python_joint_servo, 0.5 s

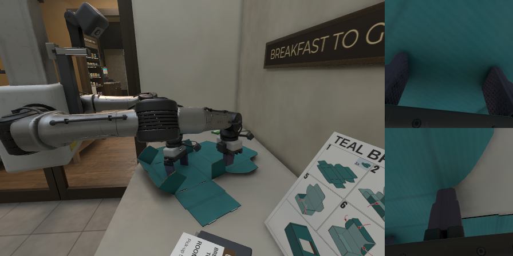R joints 98 31 -112 66 104 -75 19, 669 -256 57, 3 1 -100, 22 -98 0, 0. L joints 90 -5 -102 81 87 -73 40, 479 -162 17, 9 -9 -99, -74 -67 0, 93. Torso joints 200. Base. Camera 322 -816 408, 31 90 -30, 94 -33 -2
right.servo_j([1.718, 0.536, -1.959, 1.149, 1.809, -1.312, 0.338])
right.gripper.move(0.000)
left.servo_j([1.575, -0.089, -1.778, 1.420, 1.526, -1.267, 0.694])
left.gripper.move(0.093)
torso.move(0.200)
base.move(0.000, 0.000, 0.000)

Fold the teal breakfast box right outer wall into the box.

right.servo_j([1.839, 0.720, -1.995, 1.514, 1.692, -1.183, 0.530])
left.servo_j([1.557, -0.086, -1.797, 1.428, 1.496, -1.238, 0.709])
left.gripper.move(0.094)
torso.move(0.197)
